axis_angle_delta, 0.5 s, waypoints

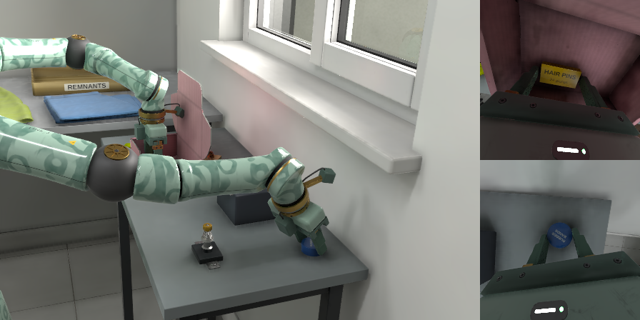R 775 -364 785, 48 16 -86, 31 -95 0, 46. L 559 133 781, 0 0 -100, 6 -100 0, 81. Base. Camera 286 -1178 1345, 34 86 -38, 93 -36 4

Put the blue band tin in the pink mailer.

right position: -3.5 6.2 6.8; rotation: -0.10 0.99 -0.09 0.9; gripper: 4.2
left position: -0.1 2.0 7.7; rotation: 0.06 -0.06 -1.00 6.3
base: 0.0 0.0 0.0
